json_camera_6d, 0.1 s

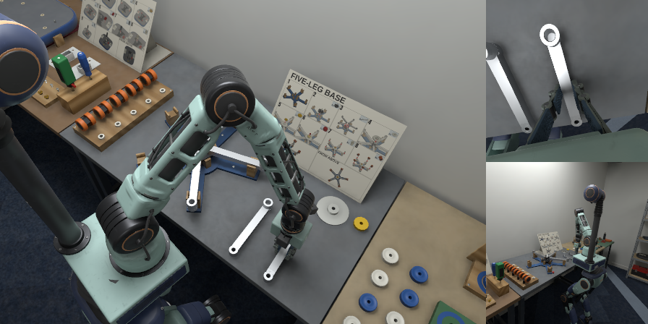R 124 269 1129, -4 59 81, 84 46 -30, 23. Base. Camera 1091, 4 -59 -80
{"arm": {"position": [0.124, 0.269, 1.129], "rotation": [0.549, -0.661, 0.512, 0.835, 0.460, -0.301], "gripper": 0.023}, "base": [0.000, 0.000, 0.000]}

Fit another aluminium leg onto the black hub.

{"arm": {"position": [0.116, 0.247, 1.112], "rotation": [0.500, -0.687, 0.528, 0.865, 0.421, -0.271], "gripper": 0.000}, "base": [0.000, 0.000, 0.000]}
